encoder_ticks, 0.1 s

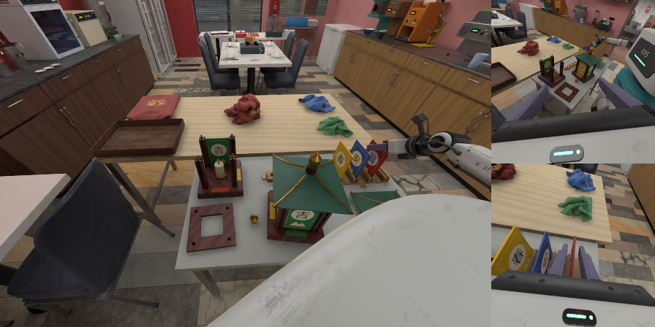R joints 123 122 -125 79 -96 33 -14, 325 -801 145, 65 -37 -66, -48 -88 3, 28. L joints 45 65 -13 99 -47 90 -31, 415 236 436, 5 -90 -44, -94 -20 29, 128. Torso joints 397. Base. Head -32 45. Camera 139 -43 608, 60 -37 -71, -53 -85 0
3444,3431,621,2944,952,2420,1889,28,2555,2788,1903,3174,1508,3073,1695,128,397,0,0,2048,1685,2561

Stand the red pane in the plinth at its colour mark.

3444,3431,622,2944,952,2420,1889,0,2555,2788,1903,3174,1508,3073,1695,128,397,0,0,2048,1687,2561
